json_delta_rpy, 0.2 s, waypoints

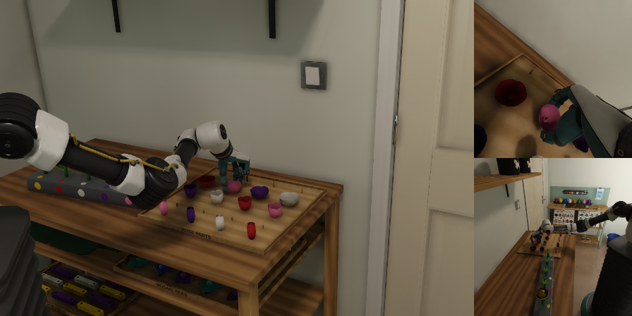R 480 -660 39, 0 -1 -100, 74 -67 0, 51, tips 15 12 125, 24 77 126, 6 78 126, -10 40 66, -22 39 59. Base. Camera -957 -462 693, 92 -14 -37, -17 -98 -5

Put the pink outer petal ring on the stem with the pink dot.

{"arm": {"position": {"x": -0.1, "y": 0.1, "z": 0.1}, "grip": 0.37, "thumb": {"thumb_x": 0.0, "thumb_y": 6.0, "thumb_z": -1.0}, "index": {"index_x": 0.0, "index_y": -2.0, "index_z": -1.0}, "middle": {"middle_x": 0.0, "middle_y": -3.0, "middle_z": -1.0}, "ring": {"ring_x": 0.0, "ring_y": 1.0, "ring_z": -2.0}, "little": {"little_x": 1.0, "little_y": 0.0, "little_z": -1.0}}, "base": {"forward": 0.1, "left": 0.0, "turn_left": 0.0}}
